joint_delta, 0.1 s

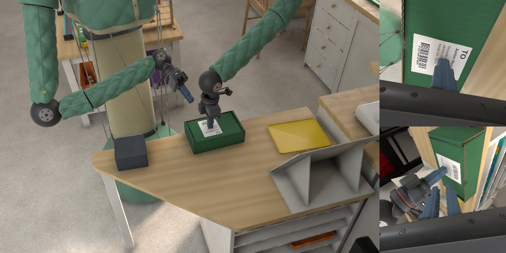R joints 26 21 -89 123 -31 -86 -3, 452 148 150, 83 24 -51, -54 7 -84, 13. L joints 73 47 -114 118 58 -63 -17, 563 181 83, 3 -3 -100, 99 -13 3, 0. Torso joints 818. Camera 1492 -291 1068, -67 28 -69, 42 91 -5

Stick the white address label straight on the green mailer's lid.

R499529531584582456472540 L504502499513494487511532
